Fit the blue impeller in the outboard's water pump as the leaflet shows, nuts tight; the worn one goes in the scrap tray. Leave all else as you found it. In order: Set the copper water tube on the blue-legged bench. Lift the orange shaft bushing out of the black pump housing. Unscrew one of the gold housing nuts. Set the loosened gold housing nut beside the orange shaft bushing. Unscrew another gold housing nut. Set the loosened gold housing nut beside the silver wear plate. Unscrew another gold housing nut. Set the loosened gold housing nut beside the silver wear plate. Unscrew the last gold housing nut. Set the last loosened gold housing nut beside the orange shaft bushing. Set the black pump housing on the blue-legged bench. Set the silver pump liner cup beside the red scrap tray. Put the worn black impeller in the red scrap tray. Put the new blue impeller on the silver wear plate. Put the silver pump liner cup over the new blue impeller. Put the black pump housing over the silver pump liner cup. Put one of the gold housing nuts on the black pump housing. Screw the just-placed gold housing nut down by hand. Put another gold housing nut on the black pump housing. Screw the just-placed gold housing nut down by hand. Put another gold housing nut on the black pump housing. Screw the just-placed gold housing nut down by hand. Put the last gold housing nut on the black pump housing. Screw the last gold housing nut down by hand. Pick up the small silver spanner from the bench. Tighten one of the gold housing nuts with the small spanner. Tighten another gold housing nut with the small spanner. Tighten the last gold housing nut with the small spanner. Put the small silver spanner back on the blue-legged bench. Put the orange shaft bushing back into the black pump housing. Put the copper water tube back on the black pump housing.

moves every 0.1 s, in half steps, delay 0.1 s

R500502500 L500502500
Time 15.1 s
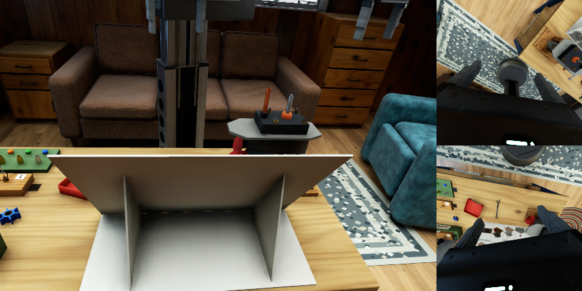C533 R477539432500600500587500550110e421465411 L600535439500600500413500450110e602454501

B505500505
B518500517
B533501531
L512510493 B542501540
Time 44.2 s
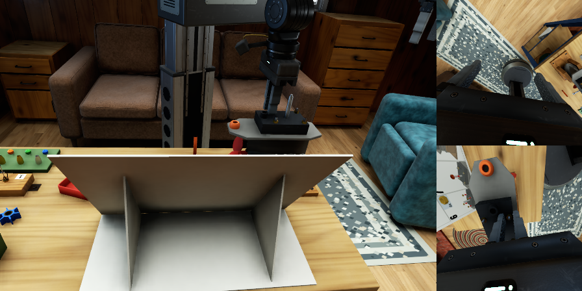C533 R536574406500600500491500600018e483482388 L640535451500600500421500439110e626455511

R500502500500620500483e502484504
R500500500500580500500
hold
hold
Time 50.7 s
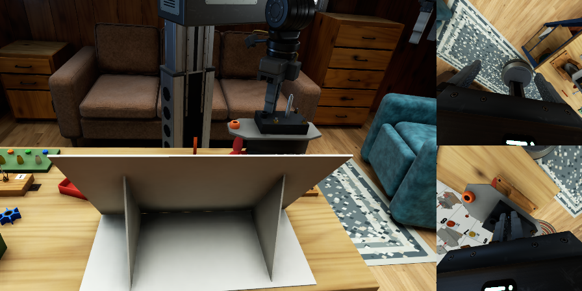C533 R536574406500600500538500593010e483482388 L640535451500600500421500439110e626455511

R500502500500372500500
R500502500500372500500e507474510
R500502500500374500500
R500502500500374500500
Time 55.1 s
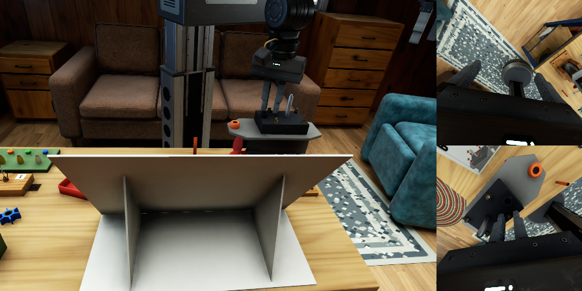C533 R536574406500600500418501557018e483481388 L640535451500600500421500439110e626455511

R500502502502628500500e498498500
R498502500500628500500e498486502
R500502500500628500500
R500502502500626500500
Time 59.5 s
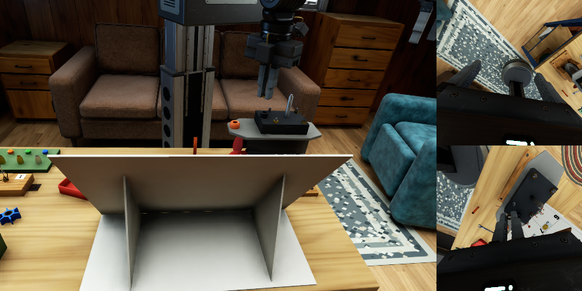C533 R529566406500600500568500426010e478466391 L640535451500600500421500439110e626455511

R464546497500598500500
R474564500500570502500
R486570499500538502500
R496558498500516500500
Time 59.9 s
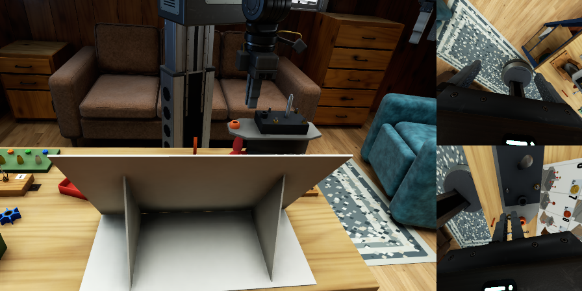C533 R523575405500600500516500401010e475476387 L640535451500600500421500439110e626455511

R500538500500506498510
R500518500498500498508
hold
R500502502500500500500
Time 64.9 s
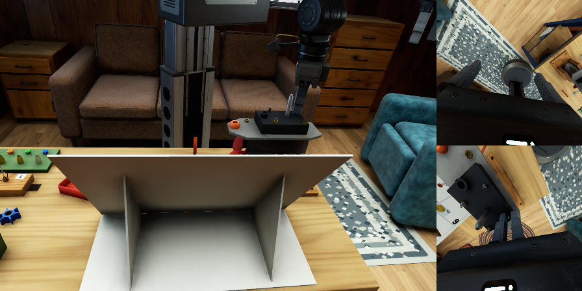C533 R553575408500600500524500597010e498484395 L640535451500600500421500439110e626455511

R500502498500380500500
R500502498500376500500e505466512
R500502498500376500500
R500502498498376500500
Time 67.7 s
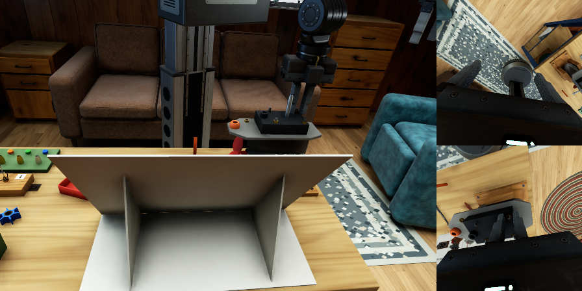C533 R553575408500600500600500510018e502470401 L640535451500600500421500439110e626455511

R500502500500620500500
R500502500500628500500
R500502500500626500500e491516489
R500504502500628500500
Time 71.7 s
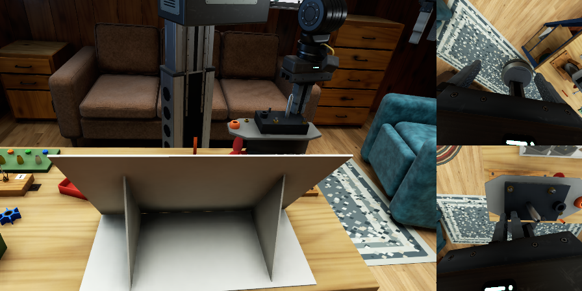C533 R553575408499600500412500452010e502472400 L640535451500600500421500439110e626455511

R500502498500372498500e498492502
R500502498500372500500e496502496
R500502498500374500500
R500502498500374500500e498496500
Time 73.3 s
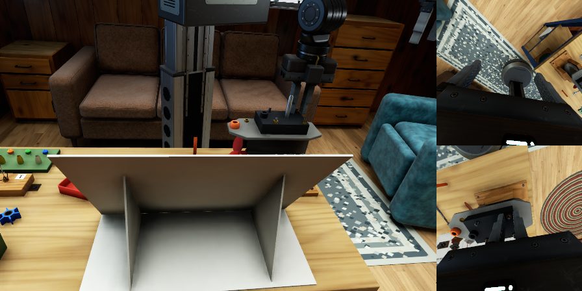C533 R553574408500600500599500511018e502469401 L640535451500600500421500439110e626455511

R500502502500548500500
R500502500500596500500
R498504498500624500500
R498502498500626500500
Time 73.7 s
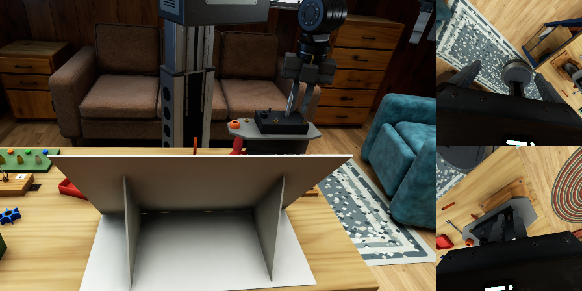C533 R553574408500600500595500470018e502471400 L640535451500600500421500439110e626455511

R498502500500628500500
R500502502500626500500
R502502502500626500500
R500502500500628500500e493518490
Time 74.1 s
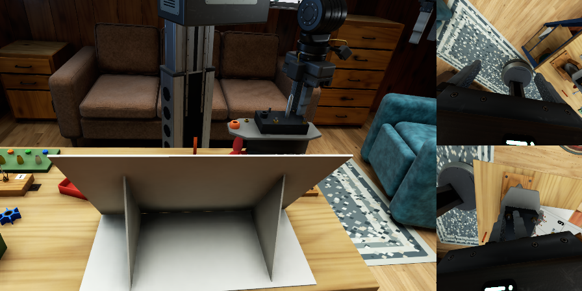C533 R553574408500600500539500408018e499477397 L640535451500600500421500439110e626455511

R500502500500628500500
R500504500500628500500
R500502500500628500500e498512496
R500502500498626500500e498496500
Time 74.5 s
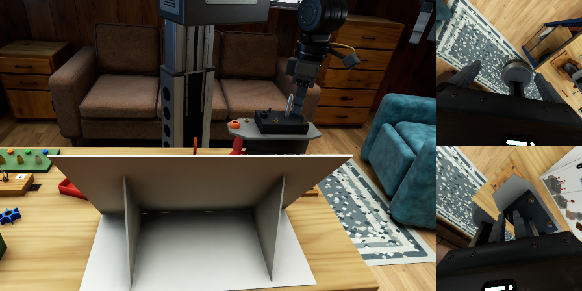C533 R553575408500600500454500411018e498482395 L640535451500600500421500439110e626455511

R500500500498626500500e500494502
R500502502500628500500e500492502
R500502500500626500500
R498502500500626500500e500492502
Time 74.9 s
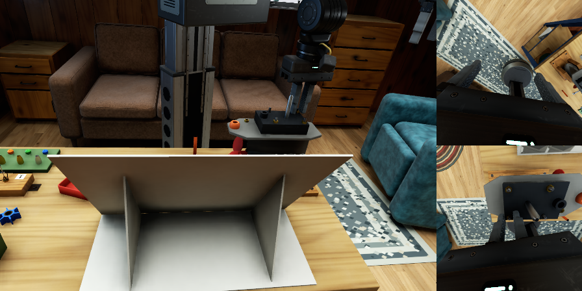C533 R553574408500600500401500489018e498483395 L640535451500600500421500439110e626455511

R498502500500626500500e498494500
R500502500500626500500e500490502
R500502500502628500500e502496502
R500502500500626500500e500490502
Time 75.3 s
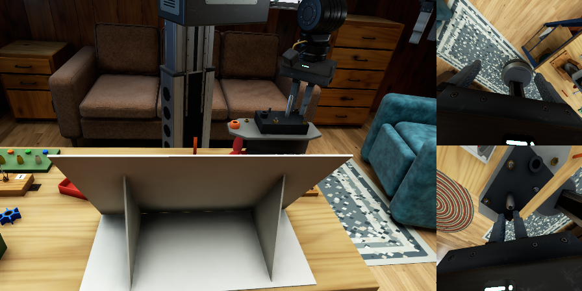C533 R553574408500600500428500569018e498483395 L640535451500600500421500439110e626455511

R500502500500626500500e498494500
R500502500500626500500e500500500
R500502500500628500500e498494500
R500502500500618500483
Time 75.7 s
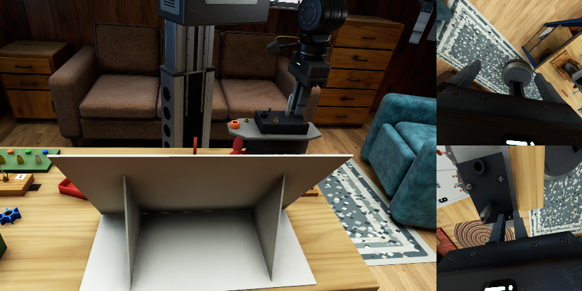C533 R553574408500600500496500600018e498483395 L640535451500600500421500439110e626455511

R498502502500578500500
R498502500500534500500
hold
R500502498500492500500
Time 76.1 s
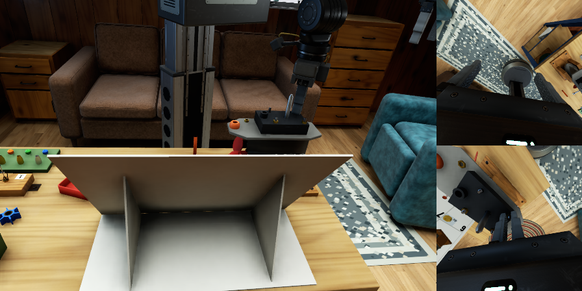C533 R553574408500600500541500591010e498484394 L640535451500600500421500439110e626455511

R500502498500450500500e502480506
R500502498500406500500
R500502498500380500500
R500502498500372500500e505466512
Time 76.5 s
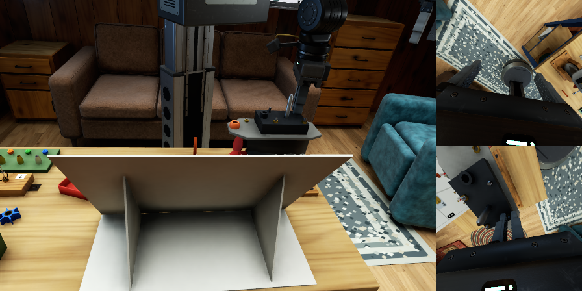C533 R553574408500600500501500600010e498482395 L640535451500600500421500439110e626455511

R500502498500372500500
R500502498498372500500
R500502498498370500500e507464515
R500502498500370500500
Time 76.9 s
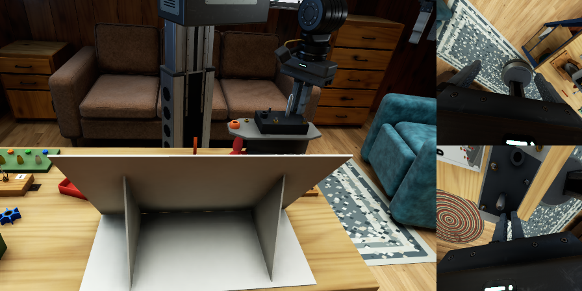C533 R553574408500600500417500556010e500476398 L640535451500600500421500439110e626455511

R500502498500372500500
R500502498500374498500
R500502498500372498500e503482508
R500502498500372500500e498490502
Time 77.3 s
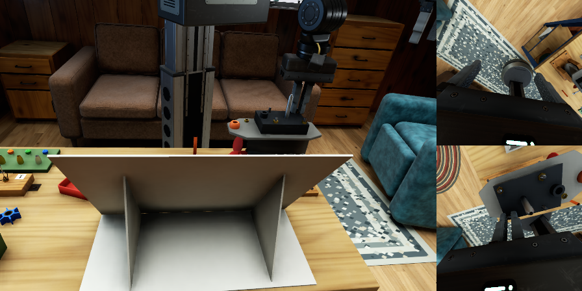C533 R553574408500600500404500472010e501472400 L640535451500600500421500439110e626455511

R500502498498372500500
R500502498500374498500e496498498
R500502498500372498500
R500502498500372500500e496500496
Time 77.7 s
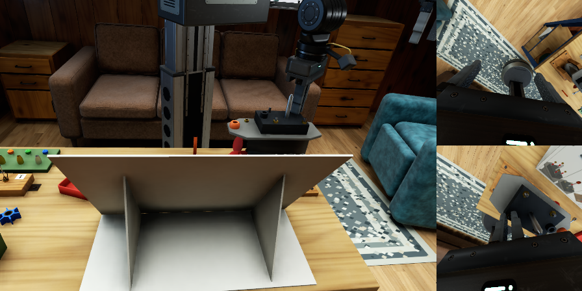C533 R553574408500600500460500409010e501471400 L640535451500600500421500439110e626455511

R500502498500374500500
R500502498500374500500e498496500
R500502498500372500500e498494502
R500502498500372500500e496498498
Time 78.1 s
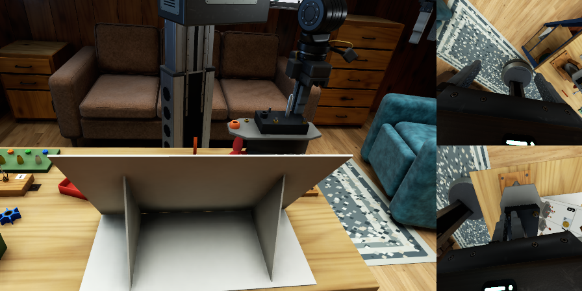C533 R553574408500600500544500410010e501472400 L640535451500600500421500439110e626455511

R500502498500372498500
R500502498500374498500e496492500
R500502498500374500500
R500502498500380500510
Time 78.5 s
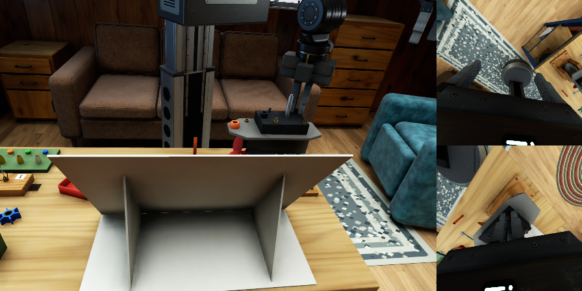C533 R553574408500600500594500465010e501471400 L640535451500600500421500439110e626455511

R500502498500420500508
hold
R500502498498494500500
R500502500498508500500
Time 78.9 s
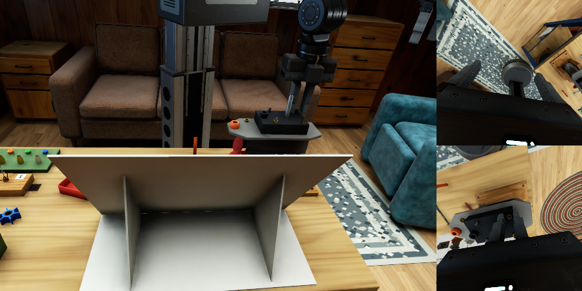C533 R553574408500600500599500511018e502469402 L640535451500600500421500439110e626455511

R498502502500548500500
R500502502500594500500
R500502500500620500500
R500502500500626500500
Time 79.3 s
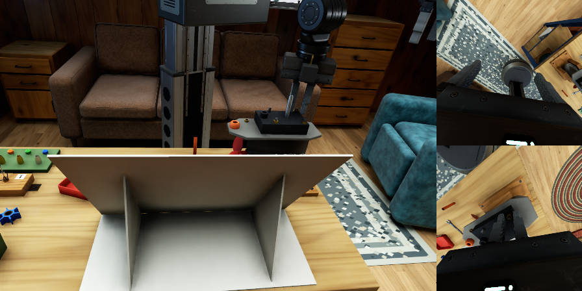C533 R553574408500600500595500470018e501471400 L640535451500600500421500439110e626455511

R498504500500626500500
R500502500500626500500
R500502500500628500500
R500502500500628500500
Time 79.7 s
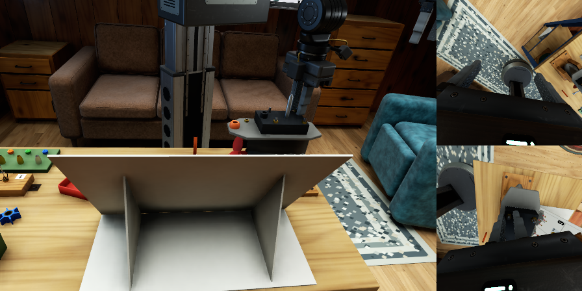C533 R553574408500600500528500404018e499478396 L640535451500600500421500439110e626455511

R500502500500628500500
R500502500500626500500e498518494
R500502500500626500500
R500504500500626500500e498494500
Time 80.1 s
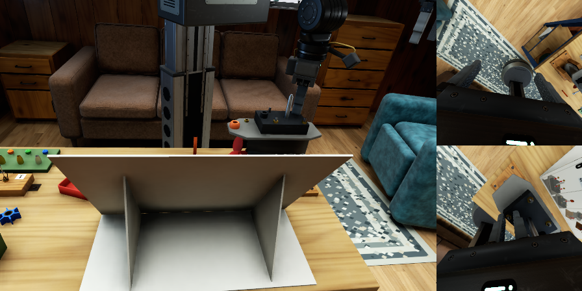C533 R553574408500600500444500417018e498483394 L640535451500600500421500439110e626455511

R498502500500626500500
R500500502500626500500e502488504
R500502502500628500500
R500502500500626502500e502488504
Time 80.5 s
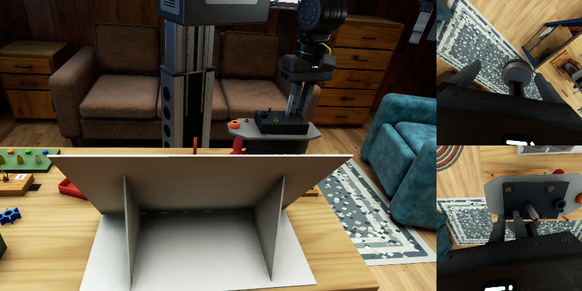C533 R553574408501600500401501489018e498483395 L640535451500600500421500439110e626455511

R498504500500628502500e500492502
R500502500500628500500e502490504
R500502500500628500500e498496500
R500500500500628500500e498494500
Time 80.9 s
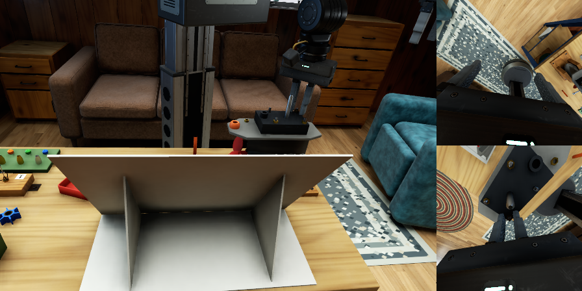C533 R553574408500600500428500569018e498483395 L640535451500600500421500439110e626455511

R500502500500626500500e498492500
R500502500500628500500
R500502500500628500500e498494500
R498502500500618500483
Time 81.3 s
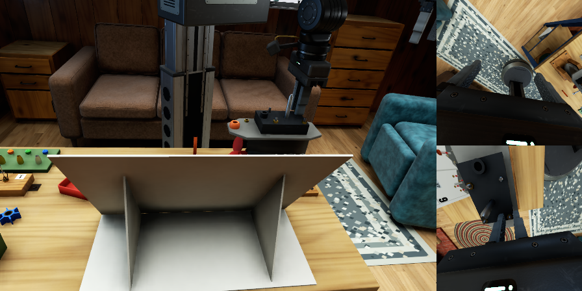C533 R553574408500600500496500600018e498483395 L640535451500600500421500439110e626455511

R500502500500578500500e498494500
R498502500500534500500
R500502500
hold
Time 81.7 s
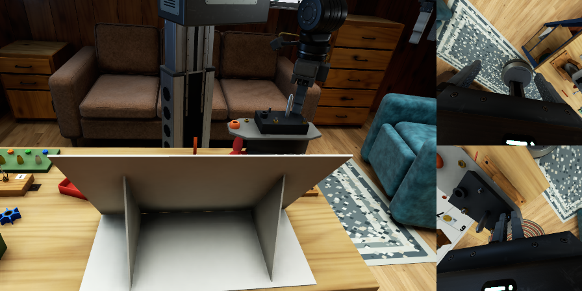C533 R553574408500600500541500591010e498483395 L640535451500600500421500439110e626455511

hold
hold
hold
R498502498500452500500
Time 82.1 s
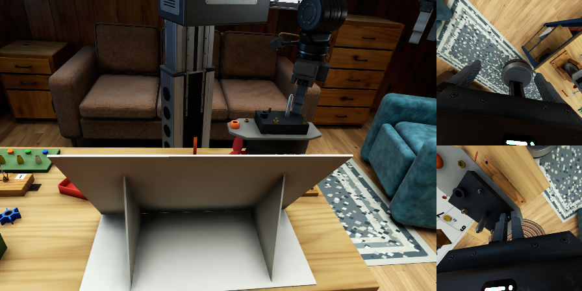C533 R553574408500600500540500591010e498483395 L640535451500600500421500439110e626455511

R498502498500404500500
R498502498500376500500e507468512
R498502498500372500500
R498502498498372500500
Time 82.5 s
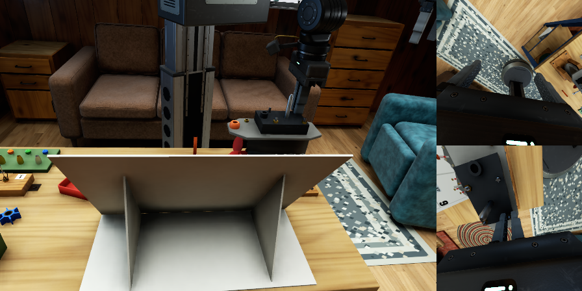C533 R553574408500600501479499598010e498481395 L640535451500600500421500439110e626455511

R498502498498372500500e507462515
R500502498498370500500
R500502498498372500500
R500502498498372500500
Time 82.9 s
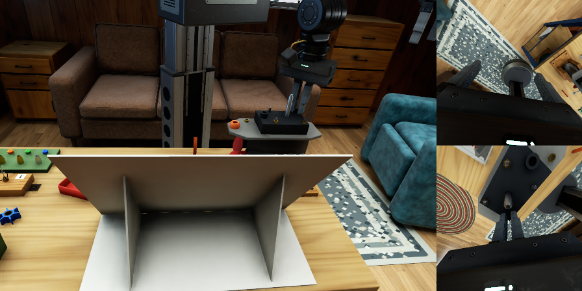C533 R553574408500600500412500547010e500475398 L640535451500600500421500439110e626455511

R500502498500372500500e503480510
R500502498500372500500
R500502498500372500500e498492502
R500502498498372500500
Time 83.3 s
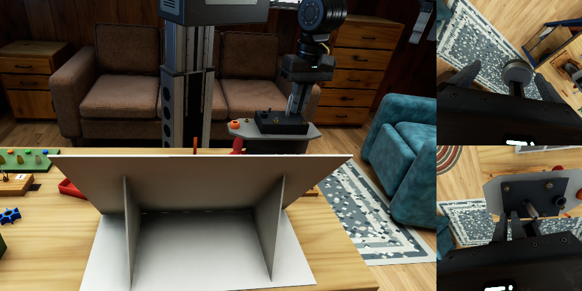C533 R553574408500600501412500452010e501472400 L640535451500600500421500439110e626455511

R500502498498372500500e498494500
R500502498500374498500
R500502498500374500500e496496498
R500502498500372500500e498496500
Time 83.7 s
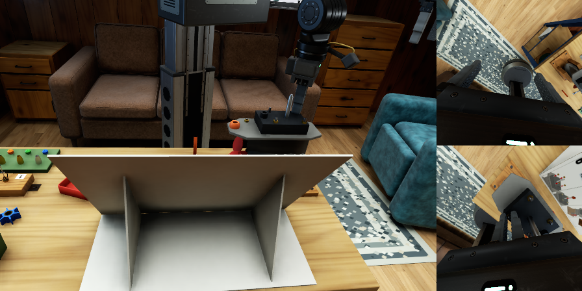C533 R553574408500600500480500402010e501471400 L640535451500600500421500439110e626455511

R500502498500372500500e496498498
R500502498500372500500
R500502498500372500500e496494500
R500502498500372500500
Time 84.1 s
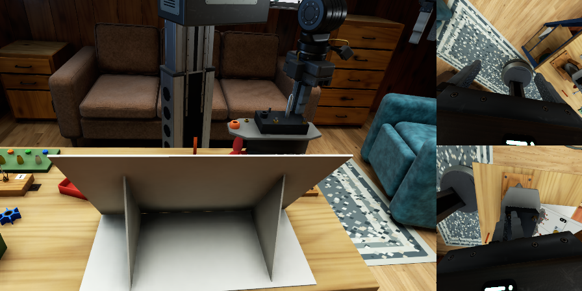C533 R553574408500600500562500422010e502471400 L640535451500600500421500439110e626455511

R500502498500372500500e496498498
R500502500500372500500
R500502500500382500510
R500502500500420500508
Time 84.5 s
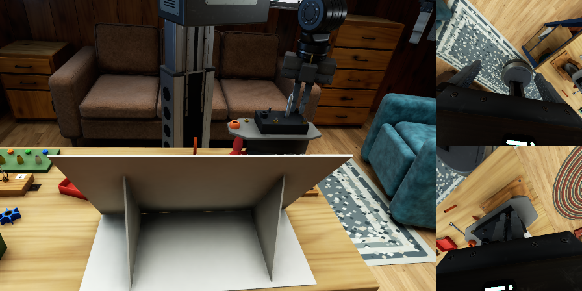C533 R553574408500600500600500496010e502470401 L640535451500600500421500439110e626455511

R500502500500466500500
R500502500
R500502500500508500500
R500502500500550500500
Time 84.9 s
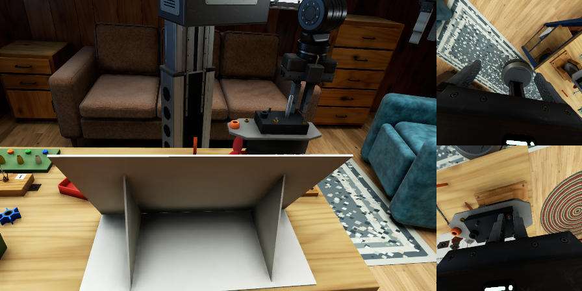C533 R553574408500600500600500509018e502469402 L640535451500600500421500439110e626455511

R500502500500594500500
R498502500500620500500
R498502500500626500500
R498502500500626500500
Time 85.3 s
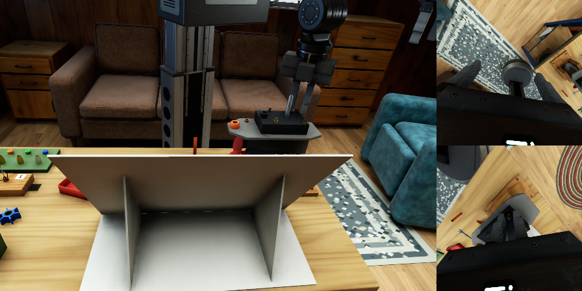C533 R553574408500600500580500440018e500474399 L640535451500600500421500439110e626455511

R500502500500626500500
R500502500500628500500e493516490
R500502500500628500500
R500502500500628500500
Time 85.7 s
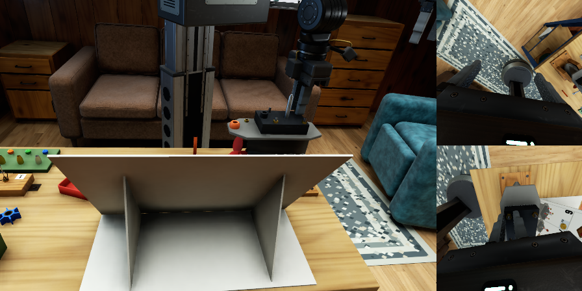C533 R553574408500600500517500402018e499478397 L640535451500600500421500439110e626455511

R500502500500626500500
R500504500500626500500e498518494
R500502500498628500500e500500500
R500502500500628500500
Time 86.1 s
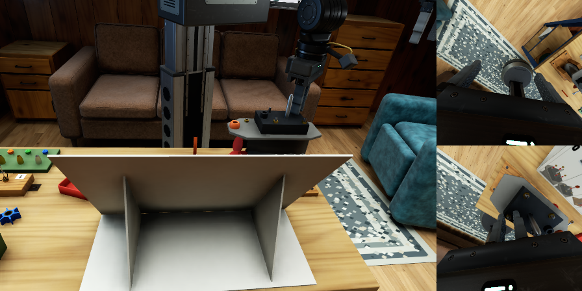C533 R553574408500600500436500423018e498483395 L640535451500600500421500439110e626455511

R500502502500628500500e502490504
R498502500500626500500
R500500500500626500500e502488504
R500502500500626500500e500492502
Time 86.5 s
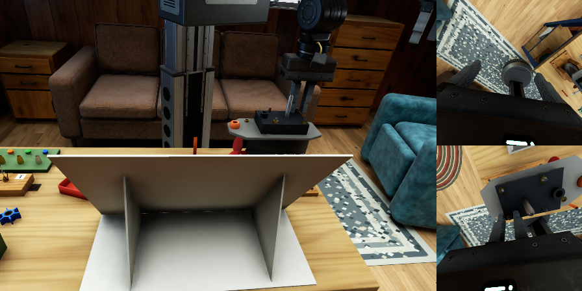C533 R553574408500600500400500500018e498483395 L640535451500600500421500439110e626455511

R500502500500628500500e502488504
R500502502500626500500e500492502
R500502500502626500500e498494500
R500502500502626500500e498494500
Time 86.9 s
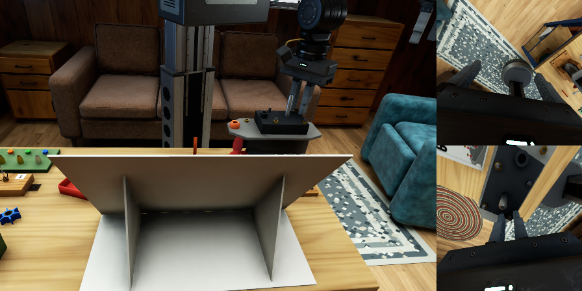C533 R553574408500600500445500583018e498482395 L640535451500600500421500439110e626455511

R498502500500626500500
R500502500500628500500e500492502
R500504500500620500483
R500502500500578500500
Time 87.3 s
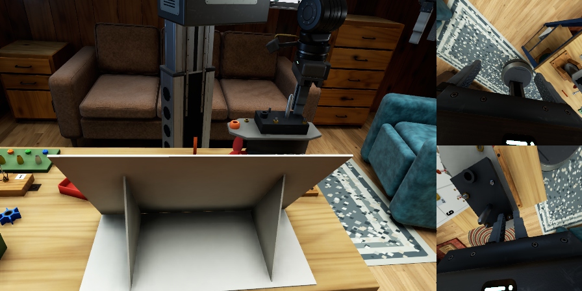C533 R553574408500600500526500597018e498482395 L640535451500600500421500439110e626455511

R498502502500534500500
hold
R500500498500492500500
R500500498500454500500
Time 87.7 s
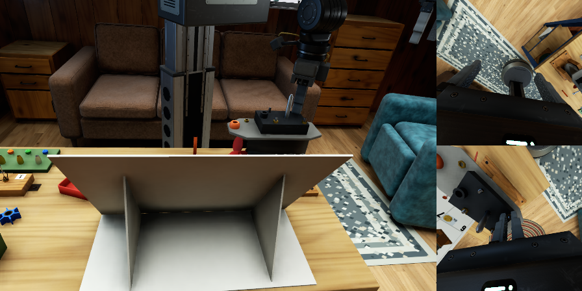C533 R553574408500600500539500592010e498483395 L640535451500600500421500439110e626455511

R500500498500410500500e503472508
R500500498500384500500
R500500498500376500500
R500500498498376500500e507464513
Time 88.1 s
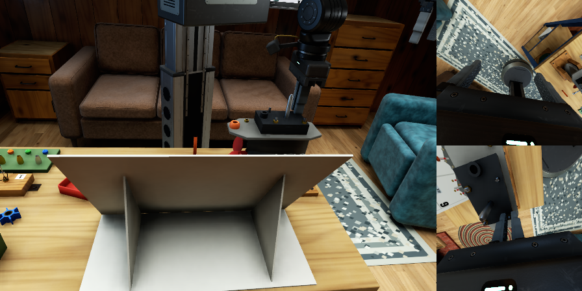C533 R553574408500600501471499596010e499480396 L640535451500600500421500439110e626455511

R500500498498376500500
R500500498498376500500
R500500498500374500500e505466516
R500500498500374500500
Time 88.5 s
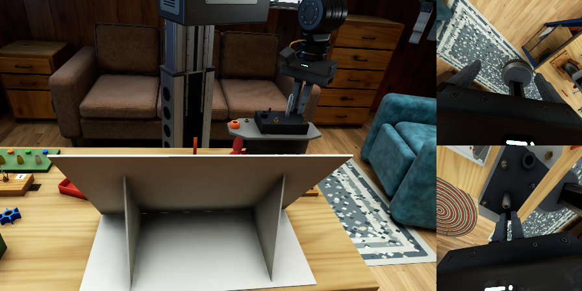C533 R553574408500600500409500542010e500474398 L640535451500600500421500439110e626455511

R500500498500376500500
R500500498498376498500e500482506
R500500498498378498500e496492500
R500500498500378498500
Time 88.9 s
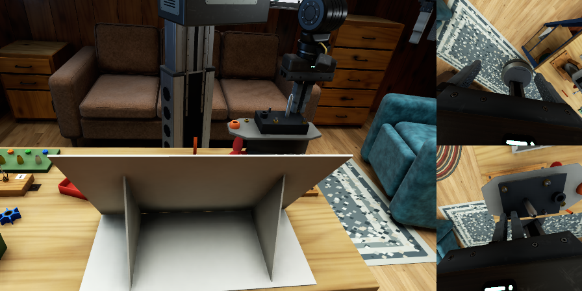C533 R553574408500600500409500459010e501472400 L640535451500600500421500439110e626455511

R500500498500378500500e498494500
R500500498500376500500
R500500498500376500500e496496498
R500500498500378500500
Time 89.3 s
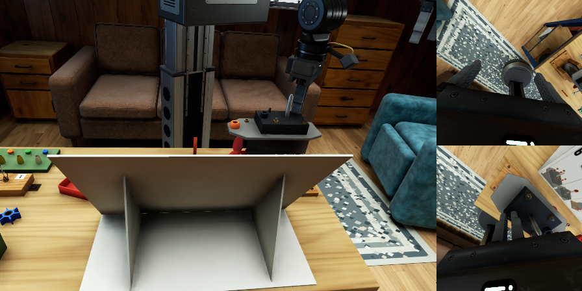C533 R553574408500600500470500405010e501471400 L640535451500600500421500439110e626455511

R500500498500378498500e496498498
R500500498500376498500
R500500498500378500500e496496498
R500500498498378500500
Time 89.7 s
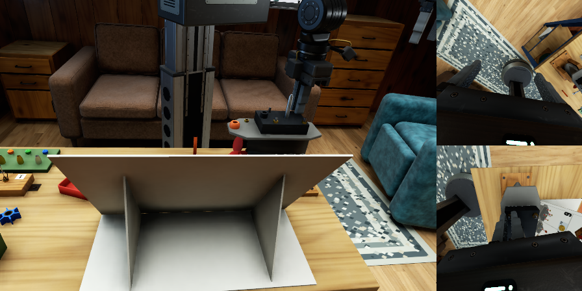C533 R553574408500600500551500414010e501471400 L640535451500600500421500439110e626455511

R500500498500376500500e496498498
R500502500500376500500
R500504500500384500500
R500502500500424500500
